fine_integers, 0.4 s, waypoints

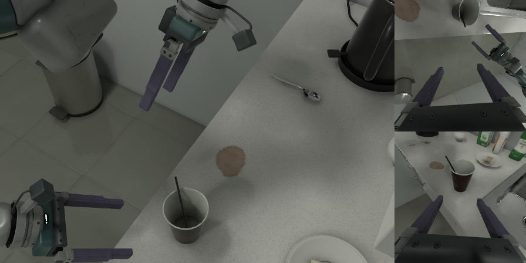R 296 -133 76, 57 61 -55, 73 -68 0, 80. L 265 45 226, -22 -45 -87, 14 -89 43, 80. Camera 553 -313 723, -31 52 -80, 85 52 1
29619,-13274,7627,-22702,-9837,-12278,8000,26459,4544,22594,26596,1246,-3431,7966

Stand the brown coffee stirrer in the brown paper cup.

done
